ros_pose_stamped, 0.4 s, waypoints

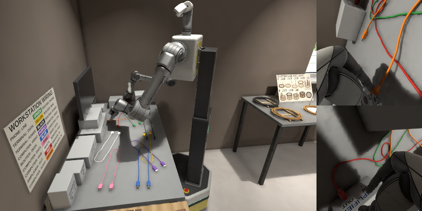R 644 -171 116, 71 -16 -68, -41 69 -59, 14, tips 15 29 134, 16 73 136, 7 47 80, -11 43 71. L 601 181 39, 49 26 -83, -47 88 0, 0, tips 17 -39 134, 17 -62 135, 7 -48 69, -11 -46 61. Base. Camera -208 1281 776, 30 -85 -42, -94 -34 1
right_pose: {position: {x: 0.6437, y: -0.1712, z: 0.1156}, orientation: {x: -0.325, y: 0.858, z: -0.217, w: 0.334}}
right_gripper: {position: 0.0143}
right_thumb: {thumb_x: 0.0150, thumb_y: 0.0293, thumb_z: 0.1344}
right_index: {index_x: 0.0161, index_y: 0.0726, index_z: 0.1360}
right_middle: {middle_x: 0.0069, middle_y: 0.0470, middle_z: 0.0800}
right_ring: {ring_x: -0.0107, ring_y: 0.0433, ring_z: 0.0708}
left_pose: {position: {x: 0.6006, y: 0.1808, z: 0.0390}, orientation: {x: -0.234, y: 0.928, z: 0.071, w: 0.280}}
left_gripper: {position: 0.0000}
left_thumb: {thumb_x: 0.0167, thumb_y: -0.0389, thumb_z: 0.1336}
left_index: {index_x: 0.0173, index_y: -0.0616, index_z: 0.1353}
left_middle: {middle_x: 0.0070, middle_y: -0.0478, middle_z: 0.0694}
left_ring: {ring_x: -0.0108, ring_y: -0.0459, ring_z: 0.0612}
base: {forward: 0.0000, left: 0.0000, turn_left: 0.000}

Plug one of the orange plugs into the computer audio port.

right_pose: {position: {x: 0.6436, y: -0.1718, z: 0.1156}, orientation: {x: -0.322, y: 0.857, z: -0.215, w: 0.338}}
right_gripper: {position: 0.0145}
right_thumb: {thumb_x: 0.0148, thumb_y: 0.0289, thumb_z: 0.1343}
right_index: {index_x: 0.0164, index_y: 0.0717, index_z: 0.1359}
right_middle: {middle_x: 0.0067, middle_y: 0.0472, middle_z: 0.0797}
right_ring: {ring_x: -0.0107, ring_y: 0.0437, ring_z: 0.0704}
left_pose: {position: {x: 0.6062, y: 0.1828, z: 0.0390}, orientation: {x: -0.230, y: 0.931, z: 0.071, w: 0.276}}
left_thumb: {thumb_x: 0.0166, thumb_y: -0.0447, thumb_z: 0.1319}
left_index: {index_x: 0.0182, index_y: -0.0555, index_z: 0.1336}
left_middle: {middle_x: 0.0070, middle_y: -0.0478, middle_z: 0.0696}
left_ring: {ring_x: -0.0108, ring_y: -0.0458, ring_z: 0.0613}
